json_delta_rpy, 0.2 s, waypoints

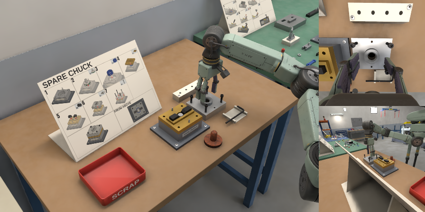R 768 -119 80, 0 0 -100, 1 -100 0, 68. Base. Camera 81 730 880, 59 -51 -63, -66 -75 -1

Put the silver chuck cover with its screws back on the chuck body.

{"arm": {"position": {"x": 0.8, "y": -0.7, "z": -17.0}, "rotation": {"roll": 0.0, "pitch": -0.1, "yaw": -0.1}}, "base": {"forward": 0.1, "left": -0.1, "turn_left": 0.0}}
